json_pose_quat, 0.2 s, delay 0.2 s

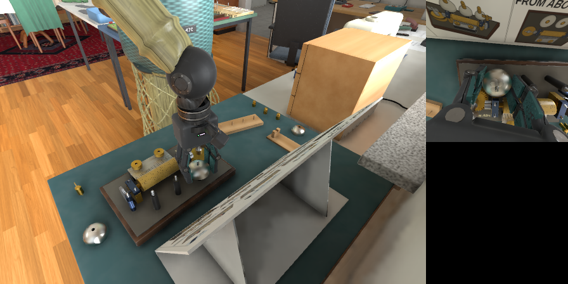R 725 -216 73, 0 0 -100, -1 -100 0, 53. Base. Camera 1069 -358 470, -67 35 -65, 47 88 -1
{"arm": {"position": [0.725, -0.216, 0.073], "rotation": [0.001, -1.000, 0.004, -0.001], "gripper": 0.053}, "base": [0.000, 0.000, 0.000]}

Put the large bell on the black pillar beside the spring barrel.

{"arm": {"gripper": 0.068}}
